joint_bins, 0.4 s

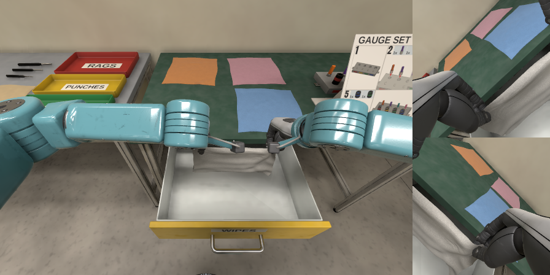R joints 80 53 -77 133 44 -87 76, 462 -183 922, 0 0 -100, 100 2 0, 0, tips 15 46 122, 22 55 126, 4 52 123. L joints 87 18 -86 117 43 -99 93, 463 13 922, 0 0 -100, -100 1 0, 0, tips 14 -42 123, 16 -56 125, 4 -55 124. Torso joints 258. Base. Head 0 49. Camera 166 0 1309, 66 0 -75, 0 -100 0

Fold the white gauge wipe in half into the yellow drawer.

105 132 114 144 95 132 140 0 128 128 128 128 128 128 128 128 128 110 132 111 146 104 127 142 0 128 128 128 128 128 128 128 128 128 128 128 128 128 128 128
